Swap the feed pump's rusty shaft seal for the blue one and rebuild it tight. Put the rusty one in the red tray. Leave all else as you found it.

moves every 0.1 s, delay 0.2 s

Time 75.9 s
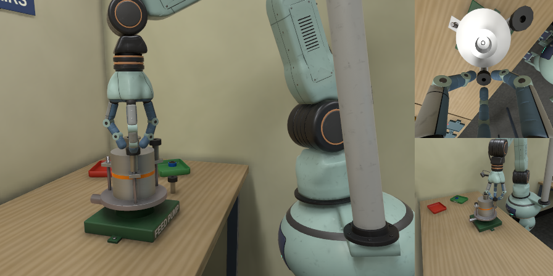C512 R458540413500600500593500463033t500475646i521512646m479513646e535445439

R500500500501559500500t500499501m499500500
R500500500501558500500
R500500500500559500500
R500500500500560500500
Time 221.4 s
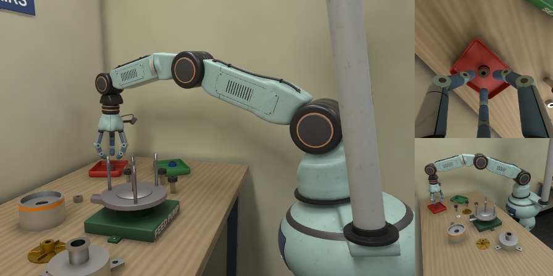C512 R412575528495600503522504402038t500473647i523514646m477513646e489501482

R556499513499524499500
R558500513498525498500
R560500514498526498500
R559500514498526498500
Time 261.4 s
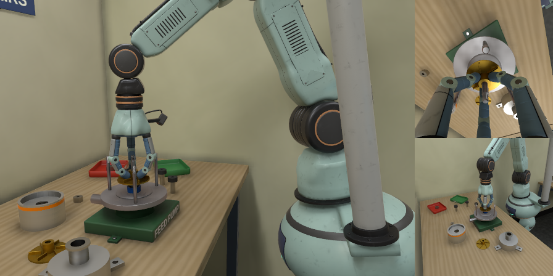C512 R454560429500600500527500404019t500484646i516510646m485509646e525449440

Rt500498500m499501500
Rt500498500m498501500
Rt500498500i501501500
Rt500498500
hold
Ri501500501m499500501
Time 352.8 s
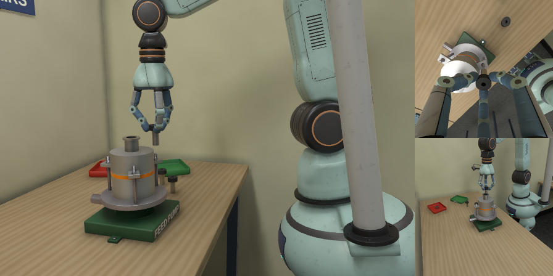C512 R466536440500600500599500489023t500480646i516509646m483509646e547442443

hold
R500500500
hold
hold
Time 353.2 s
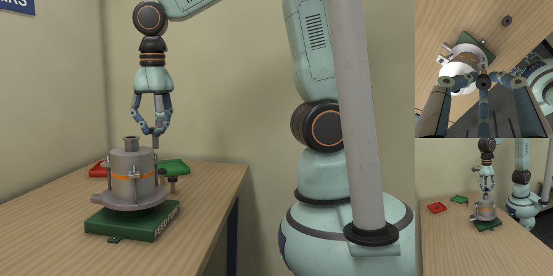C512 R466537440500600500599500489023t500480646i516509646m483509646e547442443

R500500501
R500501501
R500504501
R500506501
R499508501
R500509500
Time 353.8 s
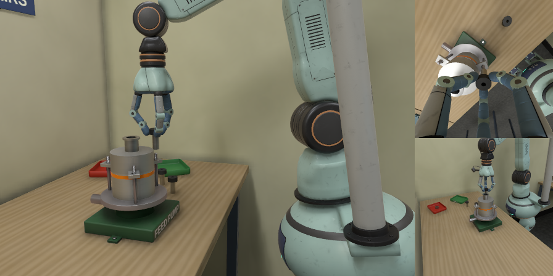C512 R466538440500600500599500489023t500480646i516509646m483509646e546442443

R500510500
R500509500
R500506500
R500503500
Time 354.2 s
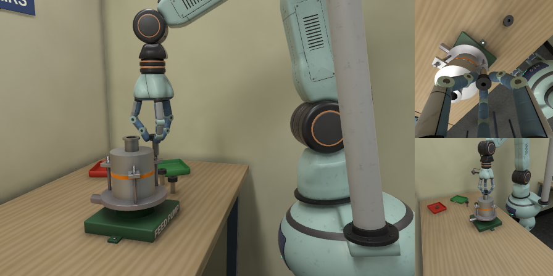C512 R465542440500600500599500489023t500480646i516509646m483509646e545442443

R500503500t500512495i485491492m516491492
Rt500514493i483490490m518490490
Rt500515493i481489489m520489489
hold
R501502500501502500500
R500502500501514500500
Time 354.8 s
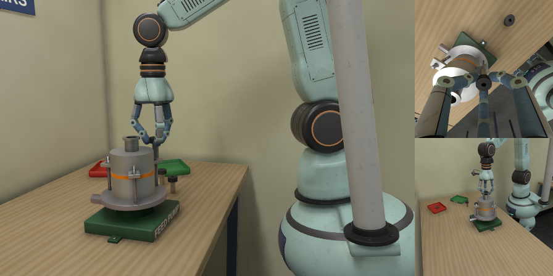C512 R465543440500600500599500489022t500481646i516509646m483510646e544442443

R500503500500529500500
R500502500500544500500
R500502500500555500500
R500503500500558500500
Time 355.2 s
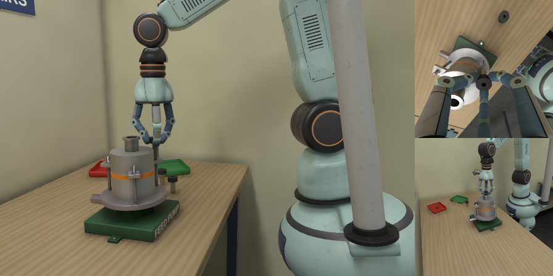C512 R465543440500600500595500468022t500481646i516508646m483510646e544442443

R500502500500560500500
R500502500500559499500
R500502501500559499500i480491489m518487489
R500502501501560500500
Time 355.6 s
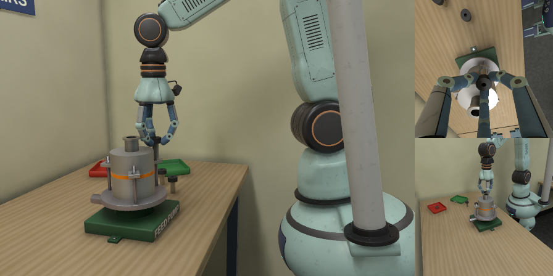C512 R466543440499600500538500407022t500481646i516508646m484510646e544442443

R500502501501559500500
R500502501500559500500
R500502501500559500500
R500502501500559500500
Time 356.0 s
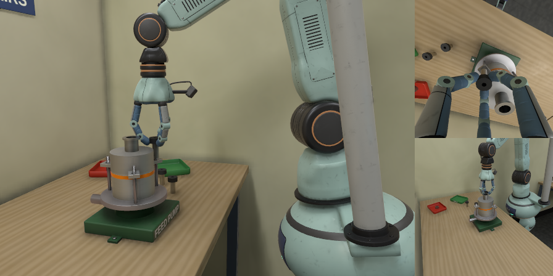C512 R466543440500600500451500413022t500481646i517509646m484511646e544442443

R500502501500560500500
R500502501500560500500i479491489
R500502501500561500500
R500502501500560500500
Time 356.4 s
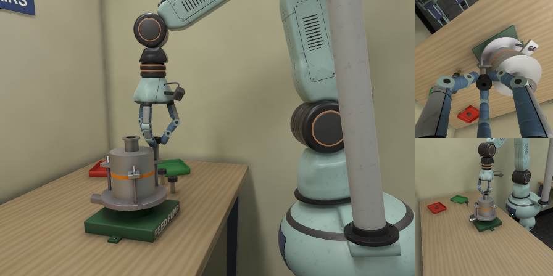C512 R466543440500600500402500482022t500481646i517509646m484510646e544442443

R500502501500559499500
R500502501500559499500i478492489m517487489
R500502501501560500500
R501502501501560500500
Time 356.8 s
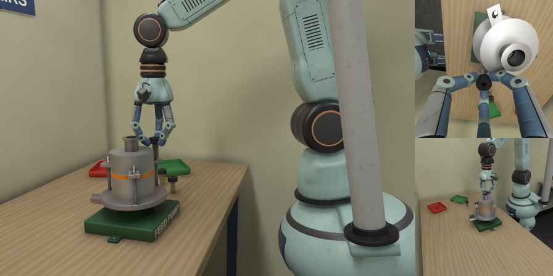C512 R465543440500600500425500566022t500481646i517508646m484510645e544442443

R501502501500560500500
R501502501500559500500
R501502501500560500500
R501502501500560500500
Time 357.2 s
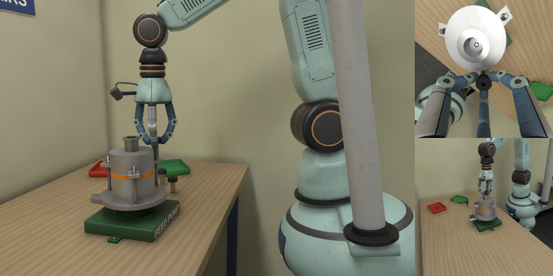C512 R465543440500600500504500600022t500481646i516509646m483510645e544442443

R501502501501559499500t500511495i484494493m514490493
R501502500501551499500t500504499i495498498m505497498
R501502500500543500500t500499500i501500500m500501500
R501502500500528500500t500497500i503501500m498502500
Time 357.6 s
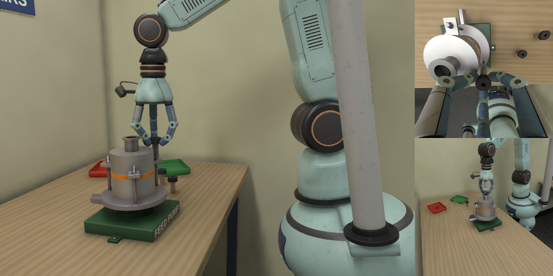C512 R465543440500600500580500560022t500480646i516509646m483509646e544442443

R500501500500510500500t500495500i504503500m496502500
R500493499500487500500i503503500
R501486498500466500500t500498500i504503500
R500489499500453500500t500499500i503502500
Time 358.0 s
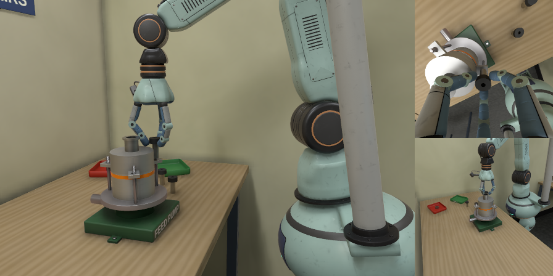C512 R465544440500600500597500522029t500477646i519510646m481511646e544442443

R500496500500445500500t500499500m499501500
R500500500500442500500i501501500
R500501500500441499500
R500500500500441499500m499501500
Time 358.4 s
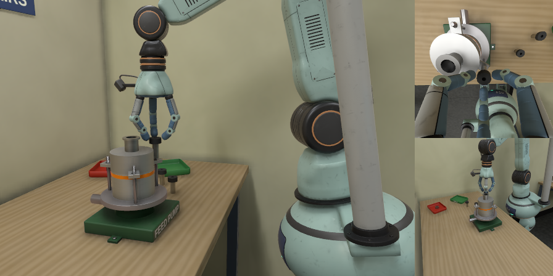C512 R466539440500600500564500577035t500474646i523512647m478512646e546442443

R500500500499441500500
R500500500499441500500
R500500500500442500500
R500500500500441500500
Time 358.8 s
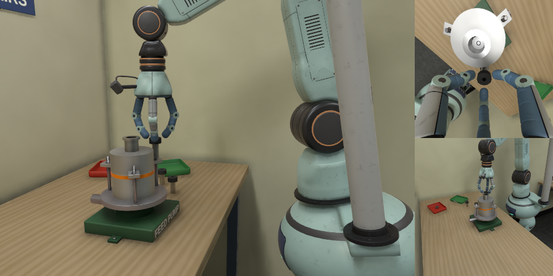C512 R466540440500600500479500598037t500474646i523513647m477513646e546442443

R500500500500441500500
R500500500500441500500
R500500500499442499500
R500500500499441499500
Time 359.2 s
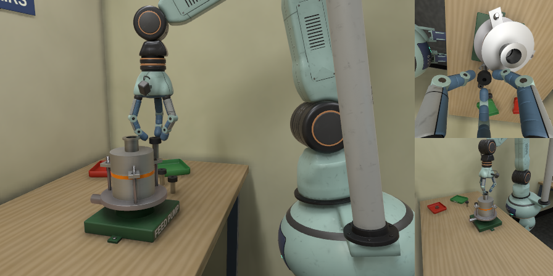C512 R466540440500600500411499545037t500474646i523513647m477514646e546442443

R500501500500441500500
R500501500500441500500
R500500500500441500500
R500500500500441500500
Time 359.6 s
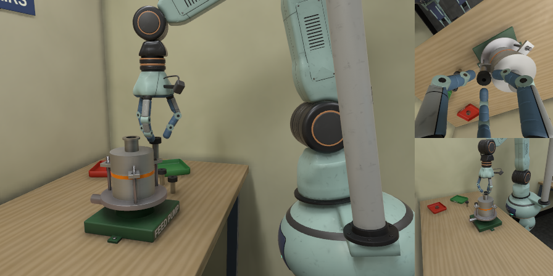C512 R466540440500600500409500459037t500474646i523513647m477514646e546442443

R500500500500440500500
R500500500500442500500
R500500500499441500500
R500500500499442500500
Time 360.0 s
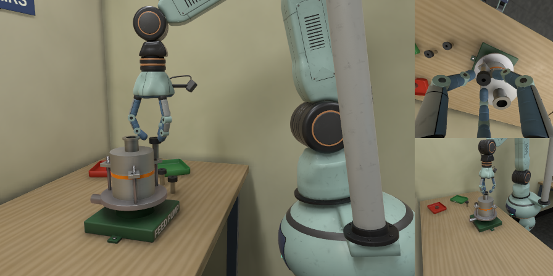C512 R466540440500600500475500403037t500474646i523513647m477514646e546442443

R500500500500441500500
R500500500500441500500
R500500500500443500500
R500503500500452500500
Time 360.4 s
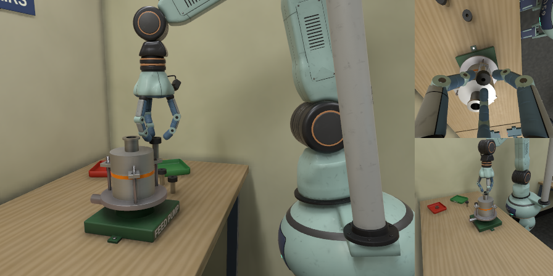C512 R466540440500600500560500420037t500474646i523513647m477514646e546442443

R500506500500462500500t500504500i496498500m503498500
R500505500500478500500
R500502500500490500500t500504500i496498500
Rt500504500i496498500m503498500
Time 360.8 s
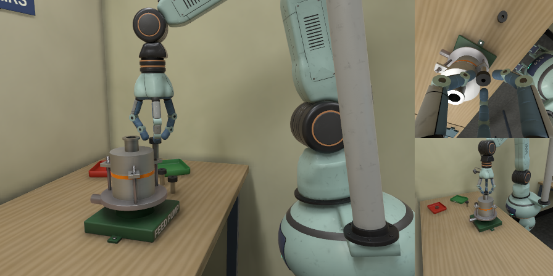C512 R466541440500600500598500480035t500475646i522513647m477513646e545442443

Rt500504500i496498500m503498500
Rt500499500i496498500m503498500
Ri500500499m503498501
R500501500500502500500t500504499i495497498m503498499
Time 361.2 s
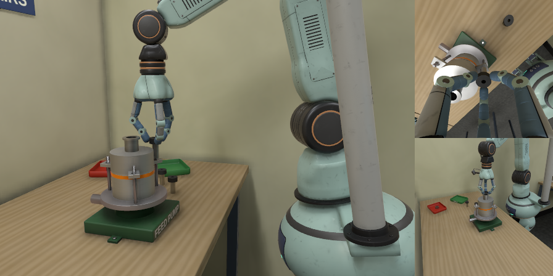C512 R466542440500600500599500489026t500479647i518510647m481511646e545442443

R500501500500514500500t500512496i487493493m511494494
R500500500500529500500t500513495i484491492m513492492
R500500500500543500500
R500500500500554500500
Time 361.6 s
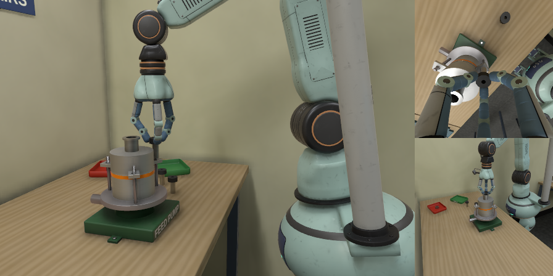C512 R466542440500600500596500473023t500480646i516510646m483510646e545442443

R500500500500558500500t500513494i484490491m514491492
R500500500501559500500t500515493i482489490m516490491
R500500500501559500500t500516492i480488488m518489489
R500500500500559500500
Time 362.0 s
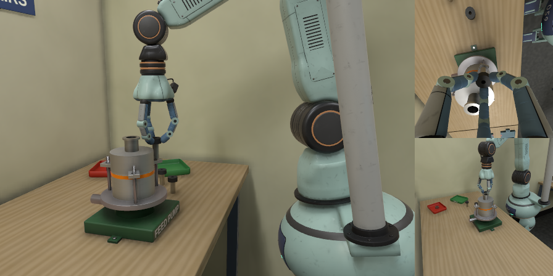C512 R466542440500600500547500412022t500480646i516510646m483510646e545442443

R500500500500558500500i481488489m518489490
R500500500500559500500
R500499500500559500500
R501499500500559500500
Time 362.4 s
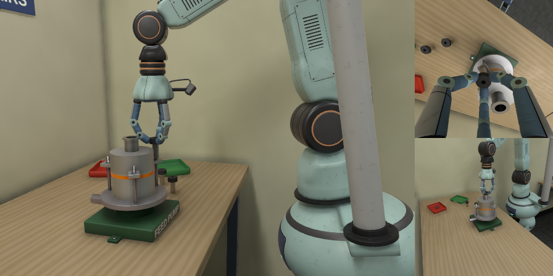C512 R465542440500600500461500408022t500480646i515510646m483510646e545442443

R501500500500558500500
R501500500500559500500
R501500500501559500500
R501500500501559500500
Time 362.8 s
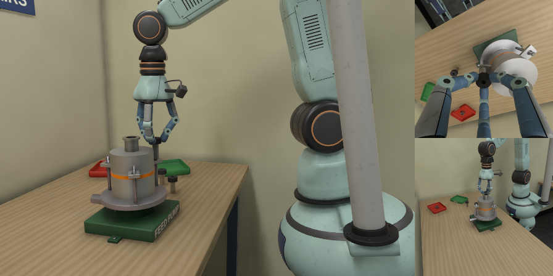C512 R465542440500600500404500473022t500481646i515510646m483510646e545442443

R501499500500559500500
R501499500500559500500
R501500499500559500500
R501500499500560500500
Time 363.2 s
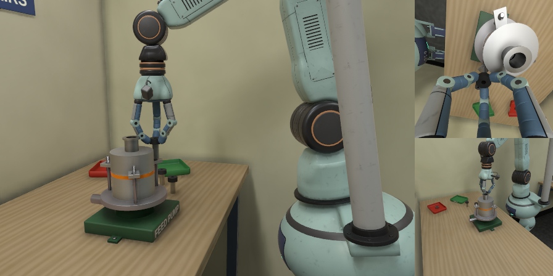C512 R465542440500600500418500557022t500481646i515510646m483510646e545442443

R501500499500558500500i481486488
R501500499500559500500
R501499499500559500500
R501500499500559500500
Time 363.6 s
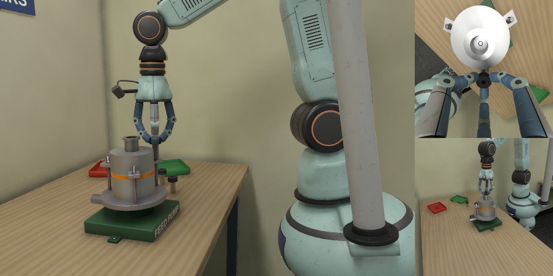C512 R465542440500600500494500600022t500481646i515510646m484511646e545442443

R500500499500559500500
R500499499500557500500t500512495i485490492m513491493
R500500499500551500500t500504499i495497498m504497498
R500500499500542500500t500499500i501501500m499501500
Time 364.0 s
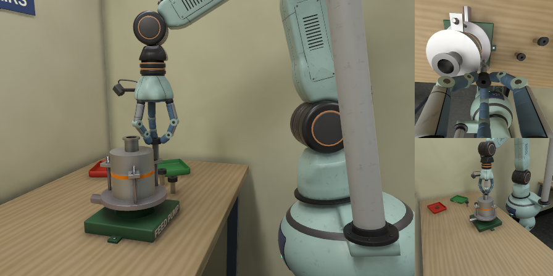C512 R466542440500600500574500568022t500481646i516510646m484511646e545442443

R500500499500527500500t500497500i502502500m497502500
R500499499500509500500t500495500i503502500m496502500
R500496500500486500500t500494500i505503500m495502500
R500493500500467500500t500496500i505502500
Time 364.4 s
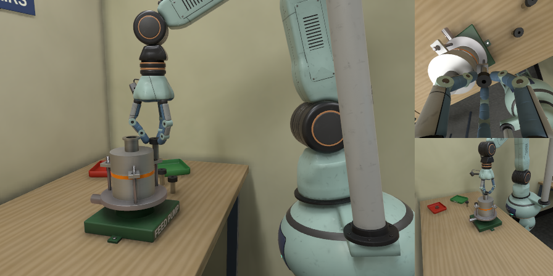C512 R466542440500600500598500522028t500478646i518511647m482512646e545442443

R500495500500453500500i503501500
R500499500500444500500m499500501
R500500500500441500500
R500500500500442500500
